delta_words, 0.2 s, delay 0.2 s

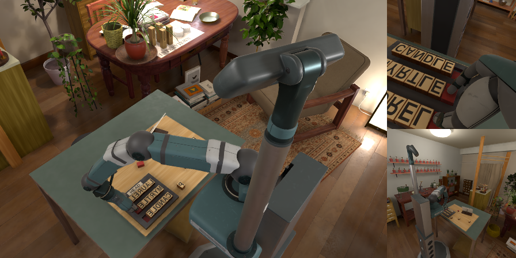R -240 1195 685, 23 90 38, 73 11 -68, 23, tips 15 21 124, 15 74 125, 6 43 74. Base. Camera 1247, 2 72 70, 100 -3 0

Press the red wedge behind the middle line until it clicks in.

R left 1 down 11 tipaway 0 open 1t500501500i500500500m500500500 B500500500
